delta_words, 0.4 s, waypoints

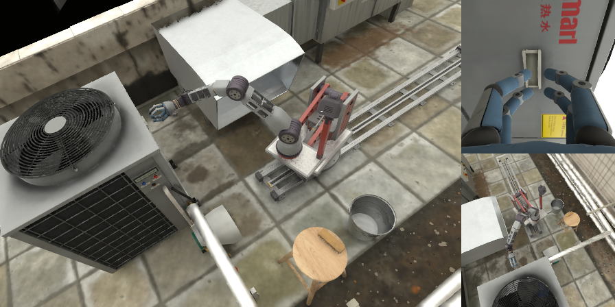R -651 1157 1116, -86 1 -51, -1 -100 -1, 20, tips 18 -18 147, 18 18 146, -18 18 146, -18 -18 146. Base. Camera 2033, -11 82 56, 99 14 0

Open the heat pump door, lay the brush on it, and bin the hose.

R left 17 down 4 near 13 tipaway 0 open 1t500500499i500500500m500500500r500500500 B501500500
